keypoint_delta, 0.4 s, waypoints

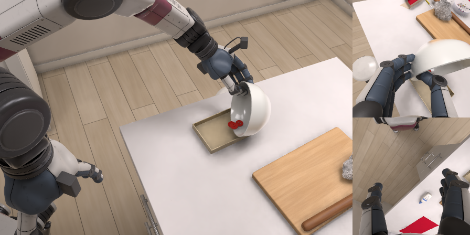R -169 502 222, 0 100 0, 37 0 93, 126, tips 0 -75 145, 23 74 147, 0 74 147, -23 74 147. L 189 695 659, 68 72 -17, -17 -7 -98, 0, tips 0 9 144, 23 -1 145, 0 -6 146, -23 -3 146. Camera 793, 1 78 63, 100 -1 0

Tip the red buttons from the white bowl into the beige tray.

R499499500500500499500499499 L460524493539455506539452506t500470480i500514492m500521490r500516491
